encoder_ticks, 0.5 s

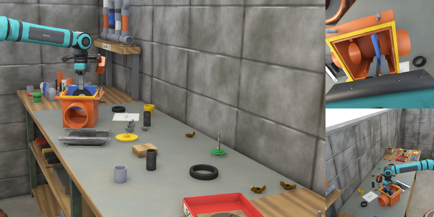R joints -40 6 93 0 80 44, 568 425 174, 0 1 -100, 7 100 1, 7. Camera 780 -1529 547, 9 97 -24, 100 -9 2
1595,2119,3109,2052,2962,2547,7

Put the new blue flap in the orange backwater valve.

1595,2128,3166,2053,2896,2546,0
